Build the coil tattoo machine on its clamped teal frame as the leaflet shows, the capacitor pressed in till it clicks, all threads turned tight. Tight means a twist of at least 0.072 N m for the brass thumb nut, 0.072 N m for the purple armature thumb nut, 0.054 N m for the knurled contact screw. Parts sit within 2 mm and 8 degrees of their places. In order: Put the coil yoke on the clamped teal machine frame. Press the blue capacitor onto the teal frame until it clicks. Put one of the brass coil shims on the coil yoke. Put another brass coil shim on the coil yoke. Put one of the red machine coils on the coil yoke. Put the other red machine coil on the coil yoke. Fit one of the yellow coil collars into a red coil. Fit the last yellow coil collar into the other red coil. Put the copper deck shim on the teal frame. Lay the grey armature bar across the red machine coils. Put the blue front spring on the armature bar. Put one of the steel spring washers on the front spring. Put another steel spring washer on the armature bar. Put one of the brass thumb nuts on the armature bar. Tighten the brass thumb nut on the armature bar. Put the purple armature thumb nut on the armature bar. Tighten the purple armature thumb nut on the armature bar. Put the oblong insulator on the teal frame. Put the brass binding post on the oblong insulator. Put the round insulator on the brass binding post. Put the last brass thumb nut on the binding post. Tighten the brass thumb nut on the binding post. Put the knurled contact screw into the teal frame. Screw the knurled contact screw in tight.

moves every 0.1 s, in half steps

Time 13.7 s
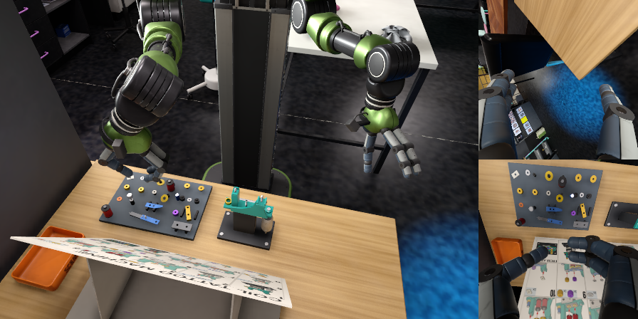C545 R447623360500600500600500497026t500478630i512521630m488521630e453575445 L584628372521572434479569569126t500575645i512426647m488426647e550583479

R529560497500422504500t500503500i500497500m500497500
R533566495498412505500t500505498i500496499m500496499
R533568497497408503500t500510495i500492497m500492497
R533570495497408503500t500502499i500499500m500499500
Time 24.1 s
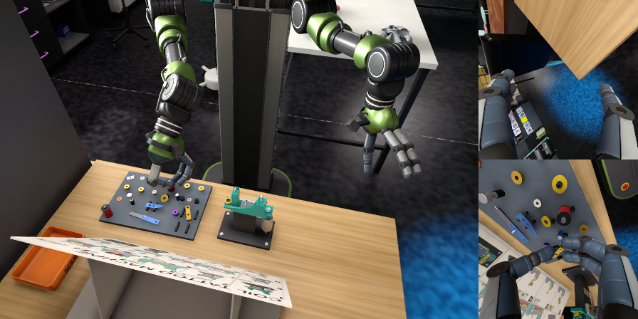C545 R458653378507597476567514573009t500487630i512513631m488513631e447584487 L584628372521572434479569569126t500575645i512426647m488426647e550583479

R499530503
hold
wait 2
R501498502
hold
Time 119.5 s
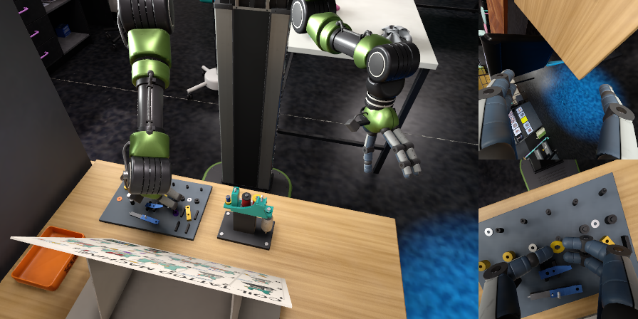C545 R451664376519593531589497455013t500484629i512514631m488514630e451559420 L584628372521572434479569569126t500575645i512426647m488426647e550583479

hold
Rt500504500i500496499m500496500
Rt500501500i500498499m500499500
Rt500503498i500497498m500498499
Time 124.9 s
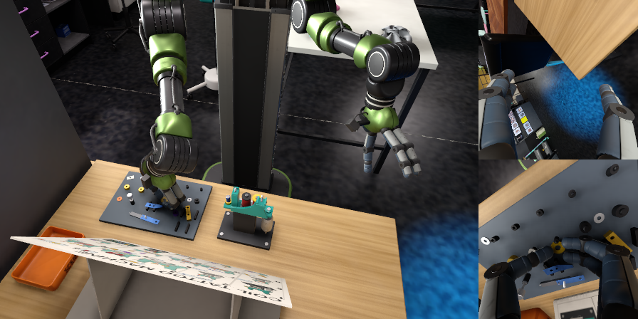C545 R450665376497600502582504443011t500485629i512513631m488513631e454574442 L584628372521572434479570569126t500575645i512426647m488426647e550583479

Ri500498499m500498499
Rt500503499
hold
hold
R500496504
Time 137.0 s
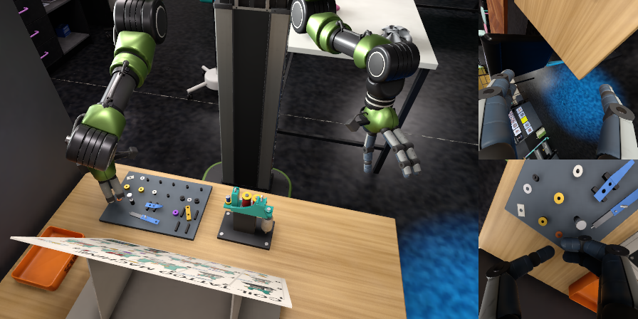C545 R419656376498600503552504414009t500486630i512512630m488513631e441573440 L584628372521572434479569569126t500575645i512426647m488426647e550583479

hold
hold
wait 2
R503498501
hold
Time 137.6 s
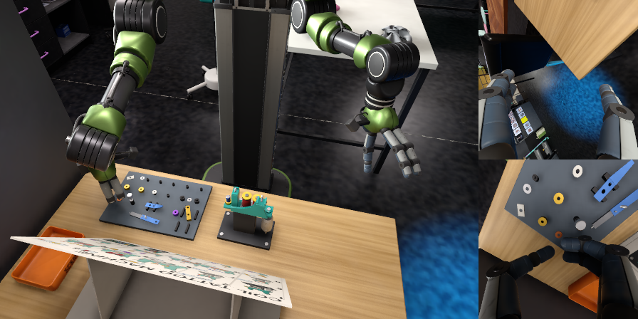C545 R419656376498600503552504415009t500486630i512512630m488513631e441573440 L584628372521572434479569569126t500575645i512426647m488426647e550583479

hold
hold
R500514500
R500530500
R500540500
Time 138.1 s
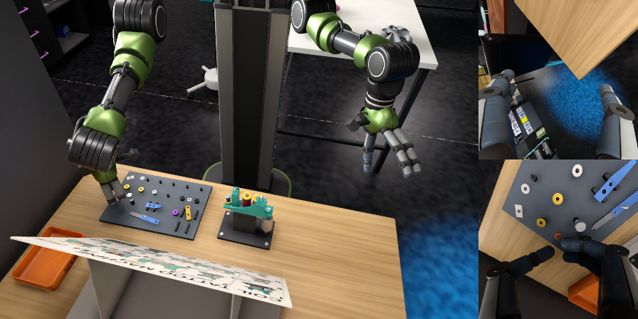C545 R420658375498600503552504415009t500486630i512512630m488513631e441572439 L584628372521572434479570569126t500575645i512426647m488426647e550583479

R500540500
R500532500
R500524500
hold
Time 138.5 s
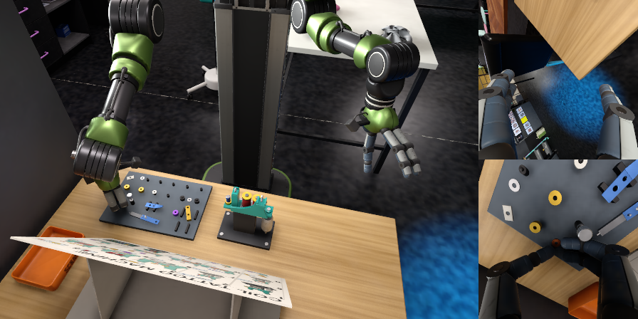C545 R420664375498600504552504415009t500486630i512512630m488513631e440570435 L584628372521572434479569569126t500575645i512426647m488426647e550583479

hold
hold
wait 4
R499500503499500498500
R497500503
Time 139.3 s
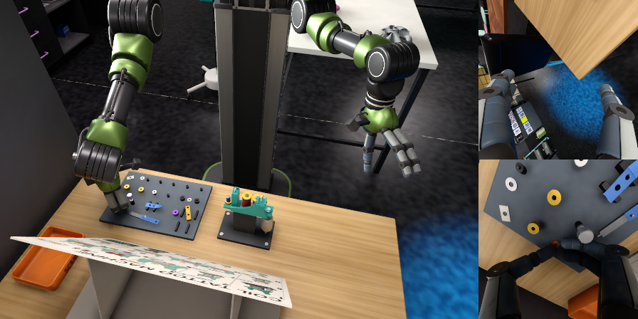C545 R420665375498600503552504415009t500486630i512512630m488513631e440570434 L584628372521572434479569569126t500575645i512426647m488426647e550583479

R498502505
R498504505
hold
Rt500504500i500495500m500495500
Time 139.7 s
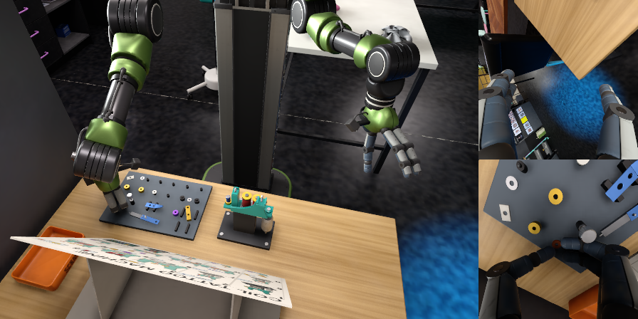C545 R419665375498600503552504415009t500487629i512512631m488513631e440570434 L584628372521572434479570569126t500575645i512426647m488426647e550583479

hold
Rt500504501i500495500m500495500
Rt500504501i500495500m500495500
Rt500501500i500499500m500499500
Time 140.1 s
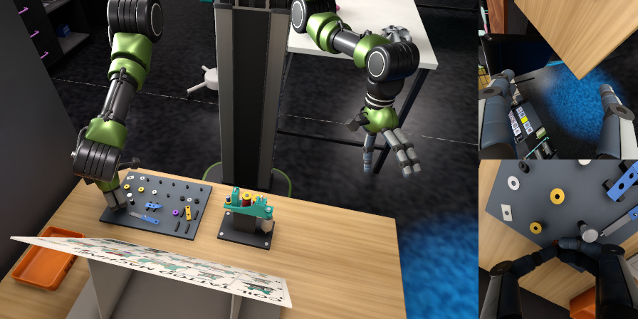C545 R419665376498600503552504415002t500490630i512509632m488507631e440570435 L584628372521572434479570569126t500575645i512426647m488426647e550583479

Rt500502498i500497498m500499499
Rt500503497
Rt500504498i500496498m500498499
hold
hold
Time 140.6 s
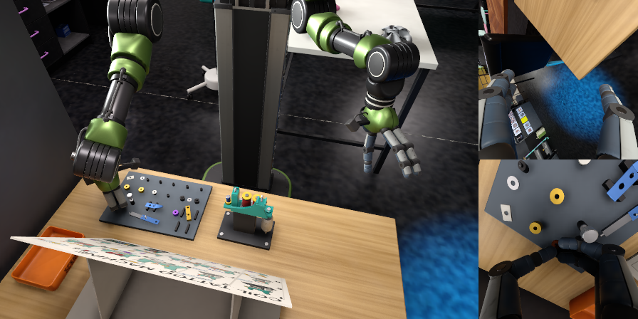C545 R419665376498600503552504415001t500489629i512509631m488506630e440570435 L584628372521572434479570569126t500575645i512426647m488426647e550583479

R501498502
R500488500
R503462501
R510432498497496499500
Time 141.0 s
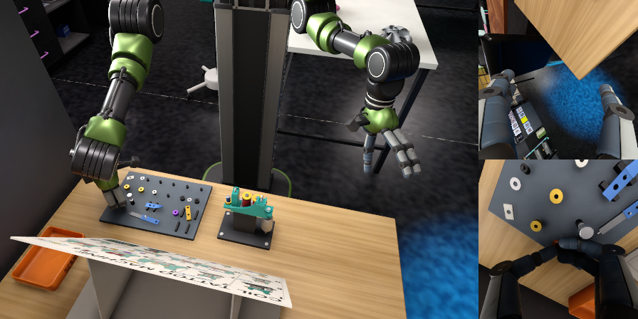C545 R419663375498600503552504415000t500490629i512510632m488505630e440571436 L584628372521572434479569569126t500575645i512426647m488426647e550583479

R536406494493484494500
R569396489486466486500
R604404480479450481500
R628422475477438477500
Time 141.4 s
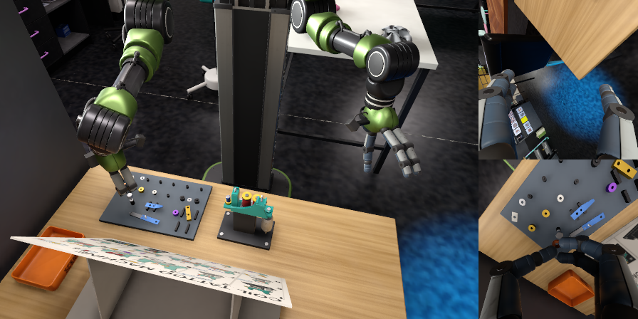C545 R428647373504600496564495424000t500490629i512510632m488505630e444576446 L584628372521572434479570569126t500575645i512426647m488426647e550583479

R641436469483432481500
R648442464491428489500
R649444462496428495500
R649444462498428496500
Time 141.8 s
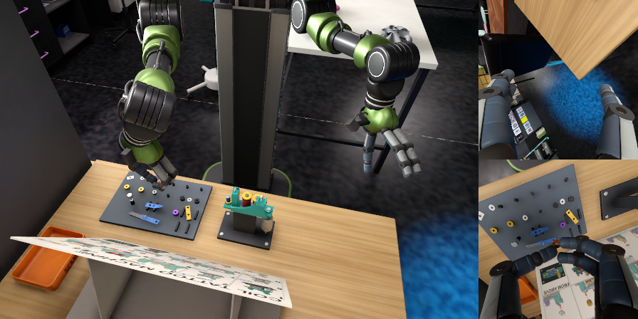C545 R456636366515599494590484460000t500490629i512510632m488505630e451577449 L584628372521572434479569569126t500575645i512426647m488426647e550583479

R650444464502430499500
R648442464501430502500
R650442465501430513500i500495497
R647446467499432524500
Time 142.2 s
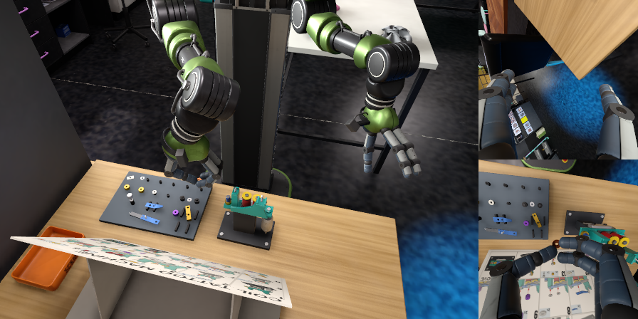C545 R481627360512599501599488500000t500490629i512510632m488505630e461573442 L584628372521572434479569569126t500575645i512426647m488426647e550583479

R631458471498438531500
R607474477496448528500
R568500487497468519500
R536520494
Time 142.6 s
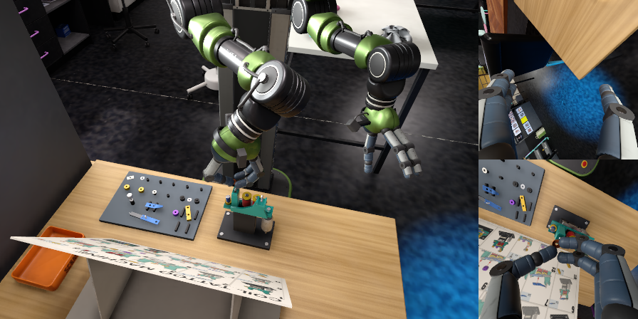C545 R498623356496600501596503527000t500490629i512510632m488505630e474566436 L584628372521572434479569569126t500575645i512426647m488426647e550583479

R511522500
hold
hold
hold
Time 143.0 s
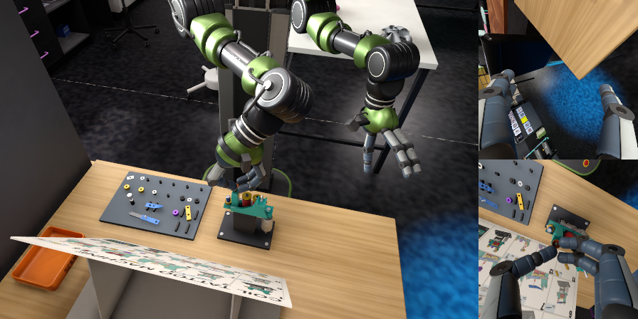C545 R498626356496600501596504528000t500490629i512510632m488505630e475566435 L584628372521572434479569569126t500575645i512426647m488426647e550583479

hold
hold
hold
hold
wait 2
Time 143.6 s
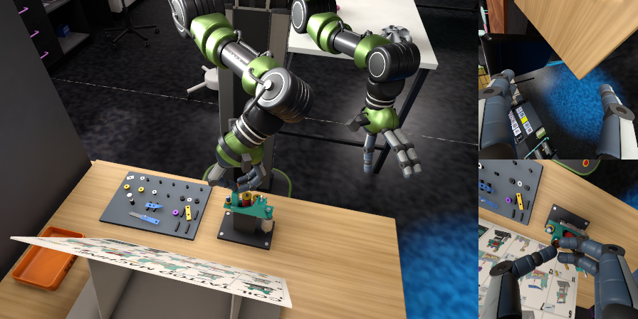C545 R499626356496600501596503528000t500490629i512510632m488505630e475566435 L584628372521572434479569569126t500575645i512426647m488426647e550583479

hold
R497498503500498500500
hold
hold
Rt500502499i500494496
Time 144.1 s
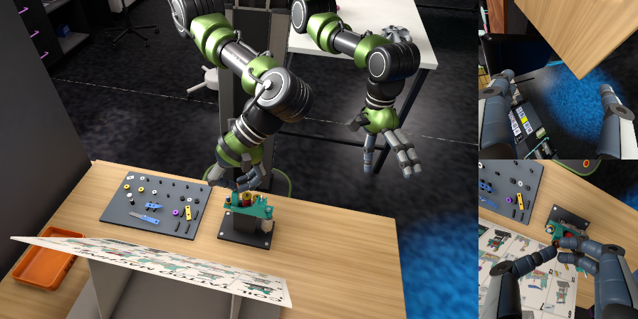C545 R498626356496600501596503529000t500490629i512510632m488505630e475566436 L584628372521572434479569569126t500575645i512426647m488426647e550583479

hold
hold
R497504499
R498508496498502501500
